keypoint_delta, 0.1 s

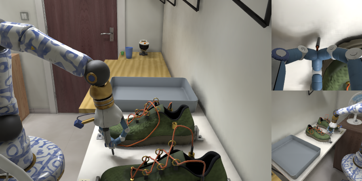R -63 445 640, 18 98 6, 16 -9 98, 0, tips 0 -7 134, 7 4 134, -5 3 133. Base. Camera 1567, 0 37 93, 100 -1 0

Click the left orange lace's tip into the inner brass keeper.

R500495500500500500500500500t500504497i495497496m504497497 B500500500
